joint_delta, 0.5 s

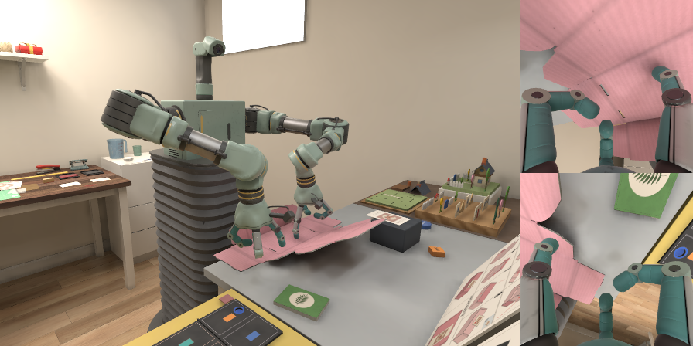R joints 102 37 -120 94 -96 71 -53, 525 -198 866, 0 13 -99, -11 -99 -13, 63, tips 0 -82 147, 16 9 109, -17 9 108. L joints 86 24 -102 106 -136 112 -44, 447 128 836, 0 24 -97, -2 -97 -24, 62, tips 0 79 147, 17 -9 108, -16 -9 108. Torso joints 337. Base. Camera 1033 -678 1236, -70 67 -22, 69 72 1

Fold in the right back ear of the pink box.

R406508549427568453311501t500500500i500500500m500500500 L497473472477485518513503t500505499i500500500m500500500 B500500500
